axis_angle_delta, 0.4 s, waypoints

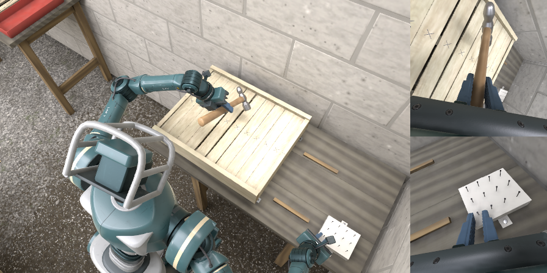R 380 -534 50, 70 -18 -69, -26 -97 0, 15. L 514 -4 291, 35 -46 -82, 25 -79 55, 21. Base. Camera -72 -401 1287, 38 34 -86, 60 -80 -5

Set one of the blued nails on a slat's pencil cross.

right position: 0.6 0.1 -0.9
left position: 0.0 0.0 0.2; rotation: -0.15 -0.99 -0.04 0.7; gripper: 0.0
base: 0.0 0.0 0.0
